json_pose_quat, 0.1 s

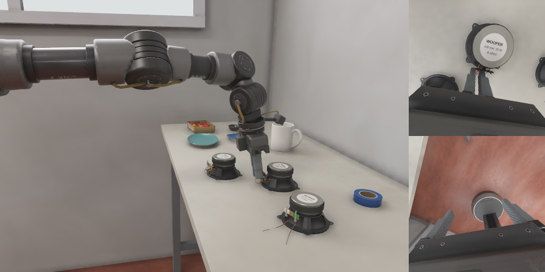R 523 68 1065, 0 0 -100, 0 -100 0, 110. L 494 780 872, 13 11 -98, 65 -76 0, 8. Camera 790 45 1192, -52 81 -27, 84 54 1
{"right": {"position": [0.523, 0.068, 1.065], "rotation": [0.000, 1.000, 0.000, 0.000], "gripper": 0.110}, "left": {"position": [0.494, 0.780, 0.872], "rotation": [0.031, -0.935, -0.344, -0.082], "gripper": 0.008}}

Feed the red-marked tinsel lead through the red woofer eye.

{"left": {"position": [0.493, 0.779, 0.873], "rotation": [0.032, -0.935, -0.344, -0.083], "gripper": 0.009}}
